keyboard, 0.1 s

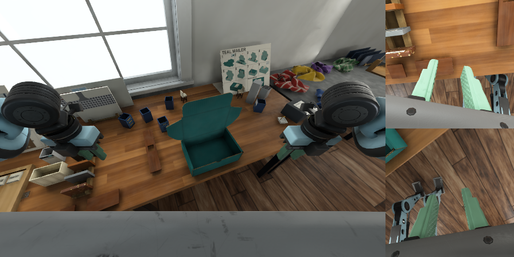R 307 374 200, 1 100 -1, 100 -1 0, 34. L -312 373 198, -1 100 -1, 100 1 1, 34. Base. Head 0 50. Camera 1360, 0 77 64, 100 0 0

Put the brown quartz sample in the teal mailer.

L> a5 f3 s2 e3
